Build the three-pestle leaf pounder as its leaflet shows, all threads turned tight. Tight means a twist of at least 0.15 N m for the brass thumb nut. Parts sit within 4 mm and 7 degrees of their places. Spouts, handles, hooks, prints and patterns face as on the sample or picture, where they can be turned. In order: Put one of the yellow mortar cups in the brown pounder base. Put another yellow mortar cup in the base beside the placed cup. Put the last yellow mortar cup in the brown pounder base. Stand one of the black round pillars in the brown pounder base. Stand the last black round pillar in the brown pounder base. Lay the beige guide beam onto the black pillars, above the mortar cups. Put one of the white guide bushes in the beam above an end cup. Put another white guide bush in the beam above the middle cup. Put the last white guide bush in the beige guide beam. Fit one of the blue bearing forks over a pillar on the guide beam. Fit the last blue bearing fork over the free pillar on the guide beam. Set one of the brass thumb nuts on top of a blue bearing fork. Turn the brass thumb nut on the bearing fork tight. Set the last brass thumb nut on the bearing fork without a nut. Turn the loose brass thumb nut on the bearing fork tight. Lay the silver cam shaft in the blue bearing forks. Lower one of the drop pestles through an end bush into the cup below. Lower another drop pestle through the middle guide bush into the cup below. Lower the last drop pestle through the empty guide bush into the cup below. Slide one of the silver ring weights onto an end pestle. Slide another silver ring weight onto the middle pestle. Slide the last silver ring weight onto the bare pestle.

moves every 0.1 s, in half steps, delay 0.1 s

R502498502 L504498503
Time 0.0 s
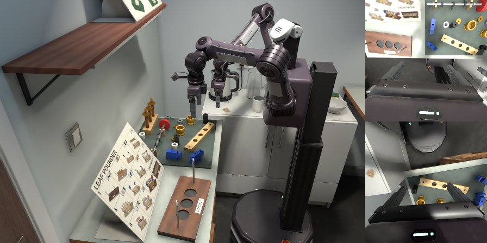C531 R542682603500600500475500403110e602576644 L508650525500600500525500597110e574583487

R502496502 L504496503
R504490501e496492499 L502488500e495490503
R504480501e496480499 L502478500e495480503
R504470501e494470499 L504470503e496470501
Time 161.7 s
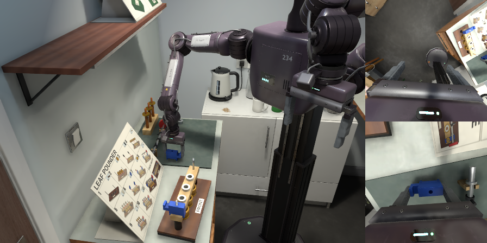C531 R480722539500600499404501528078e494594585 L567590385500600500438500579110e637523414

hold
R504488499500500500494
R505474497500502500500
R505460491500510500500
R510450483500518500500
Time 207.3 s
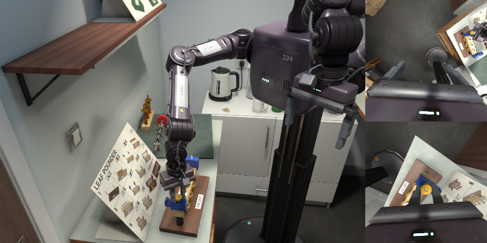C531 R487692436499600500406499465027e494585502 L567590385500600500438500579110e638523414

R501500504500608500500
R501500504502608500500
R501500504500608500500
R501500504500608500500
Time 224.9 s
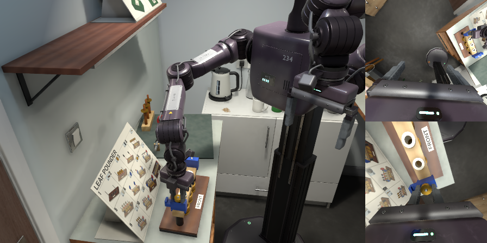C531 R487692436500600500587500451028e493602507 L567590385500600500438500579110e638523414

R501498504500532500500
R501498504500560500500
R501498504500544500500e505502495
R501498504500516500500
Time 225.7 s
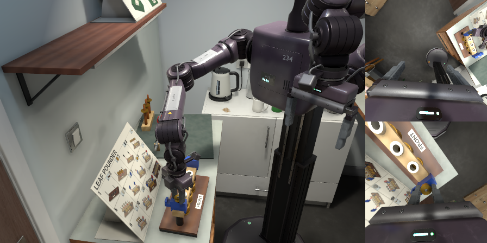C531 R487692436500600500566500425028e494603507 L567590385500600500438500579110e638523414

R501498504500544500500
R501498504500516500500
hold
hold
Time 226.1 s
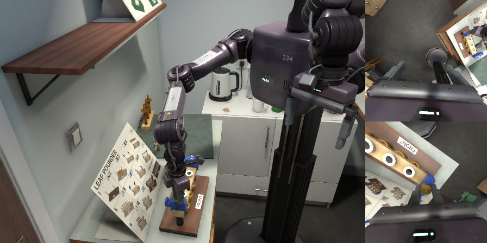C531 R487692436500600500544500410028e494605507 L567590385500600500438500579110e638523414

R501498504500498500510
R501498504500498500509
hold
hold
hold
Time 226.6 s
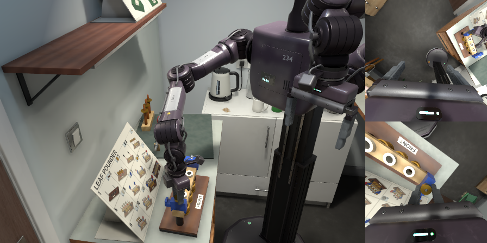C531 R487692436500600500544500410031e494605507 L567590385500600500438500579110e638523414

hold
hold
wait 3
R501498504498468500500
R501498504498434500500
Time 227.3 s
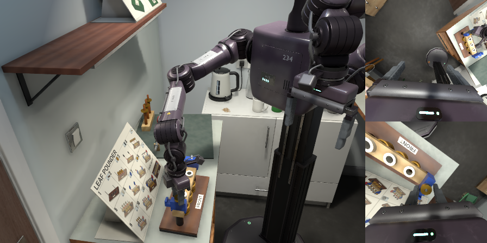C531 R487692436500600500545500410037e494605507 L567590385500600500438500579110e638523414

R499498504500422500500
R499500504500422500500e502482486
R500498502500422500500
R501498504500428500500
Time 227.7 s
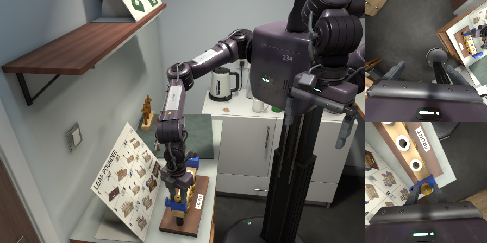C531 R487693436500600499584499446037e493602507 L567590385500600500438500579110e638523414

R501498504500454500500
hold
hold
hold
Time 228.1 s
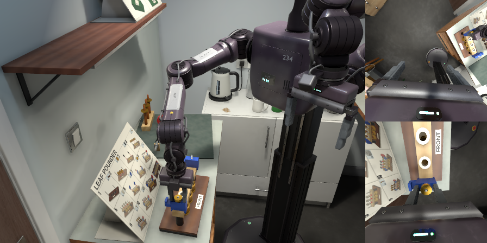C531 R487692436500600500598500479037e493600506 L567590385500600500438500579110e638523414

R502498502500500500485
hold
hold
hold
R501498504
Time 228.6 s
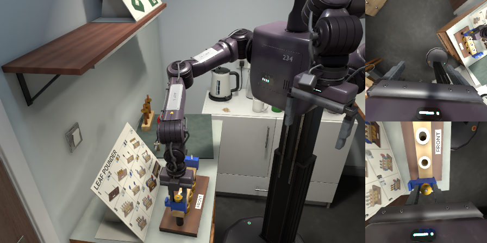C531 R487692436500600500598500479029e493600506 L567590385500600500438500579110e638523414

hold
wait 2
R501498504500534500500
R501498504500562500500
R501498504498544500500
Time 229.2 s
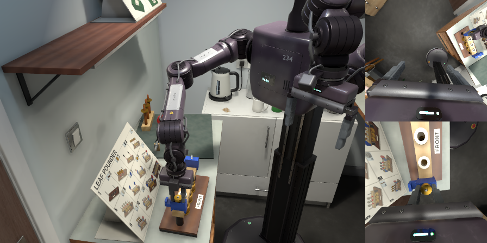C531 R487692436500600500595500469028e494601506 L567590385500600500438500579110e638523414

R501498504500516500500
hold
hold
R501498504500532500500
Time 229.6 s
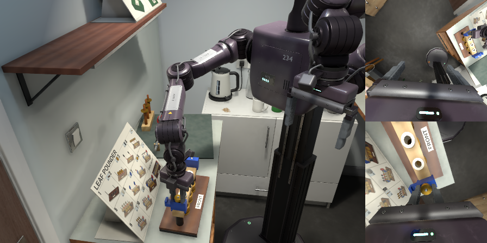C531 R487692436500600500587500450028e494602507 L567590385500600500438500579110e638523414

R501498504500560500500e505508497
R501498504500544500500
hold
hold
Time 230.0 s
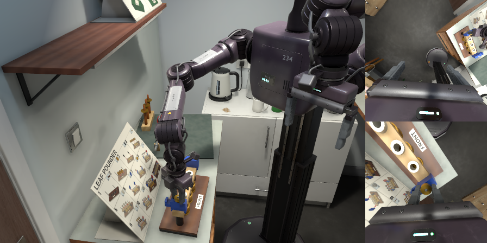C531 R487692436500600500569500428028e494603507 L567590385500600500438500579110e638523414

R501498504500534500500
R501498504500562500500
R501498504500544500500
hold
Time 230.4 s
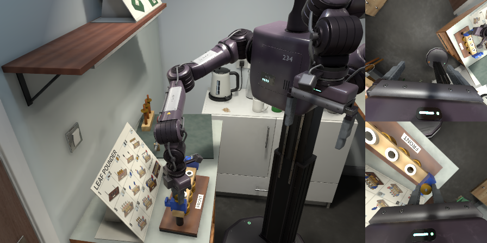C531 R487692436500600500550500413028e494605507 L567590385500600500438500579110e638523414

hold
R501498504500500500510
R501498504500500500508
hold
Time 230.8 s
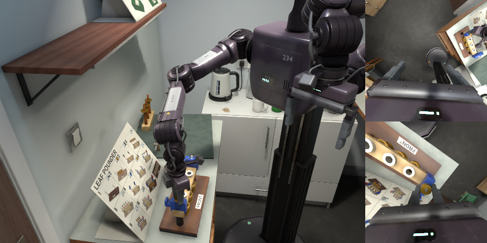C531 R487692436500600500544499410028e494605508 L567590385500600500438500579110e638523414

hold
hold
hold
hold
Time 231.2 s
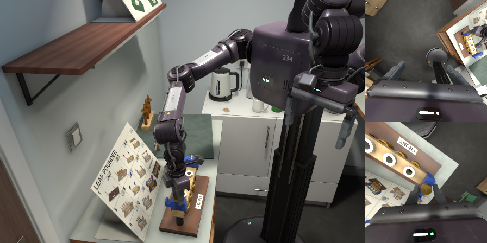C531 R487692436500600500544500410036e494605507 L567590385500600500438500579110e638523414

hold
R501498504500466500500
R501498504500434500500
R502498502498422500500e499480492
R501498504498422500500
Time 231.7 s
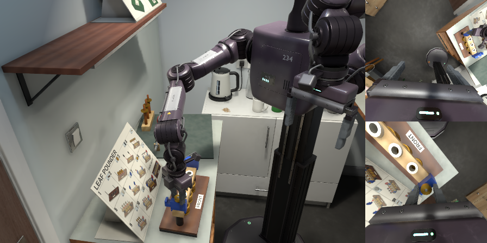C531 R487693436501600500570500429036e494604507 L567590385500600500438500579110e638523414

R499498504500422500500
R501500504500426500500
R502498502500454500500
hold
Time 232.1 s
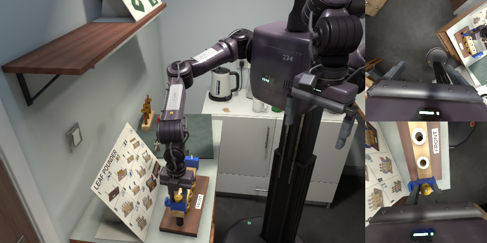C531 R487693436501600500597499477036e493600506 L567590385500600500438500579110e638523414

hold
hold
R501498504500500500486
hold
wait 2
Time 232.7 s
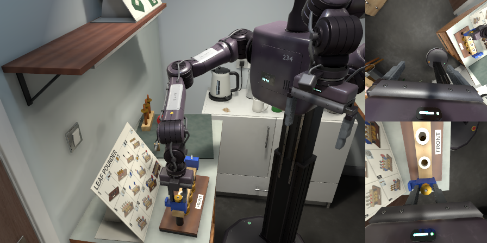C531 R487692436501600500598499479035e494600506 L567590385500600500438500579110e638523414

hold
hold
R501498504498500500494
hold
hold
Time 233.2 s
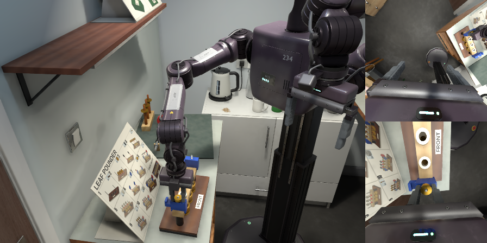C531 R487692436501600500598499479028e493600506 L567590385500600500438500579110e638523414

R501498504500534500500
R502498502500562500500
R501498504500544500500
hold
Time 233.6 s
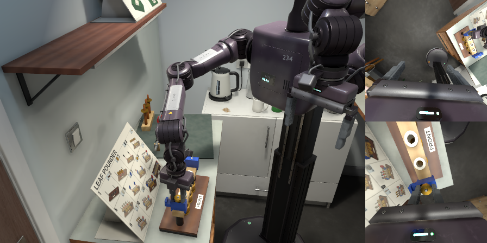C531 R487692436501600500588500453028e494601507 L567590385500600500438500579110e638523414

R501498504500502500500
hold
R501498504500506500500
R501498504500534500500
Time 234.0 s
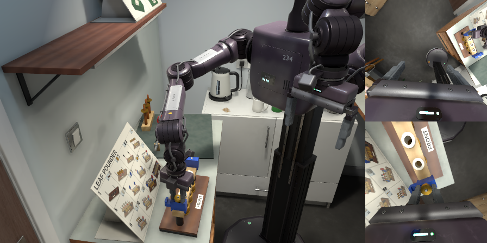C531 R487693436501600500587500451028e494602507 L567590385500600500438500579110e638523414

R501498504500558500500
R501498504500542500500
hold
R501498504500502500500
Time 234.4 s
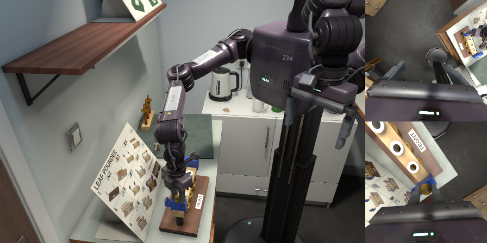C531 R487693436501600500569499428028e494604507 L567590385500600500438500579110e638523414

hold
R501498504500506500500
R501498504500534500500e503500494
R501500504500558502500
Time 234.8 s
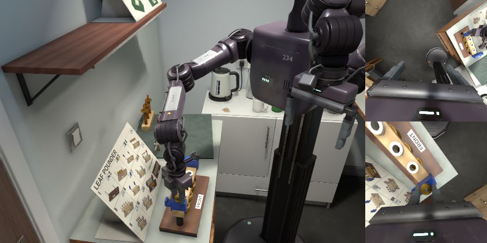C531 R487693436501600500565499424028e494604507 L567590385500600500438500579110e638523414

R500500502500544502500
R499498504500520498500
hold
hold
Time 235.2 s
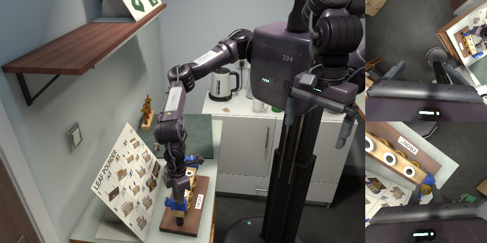C531 R487693436500600500545500411028e494605507 L567590385500600500438500579110e638523414

R499498504498504500512
hold
hold
hold
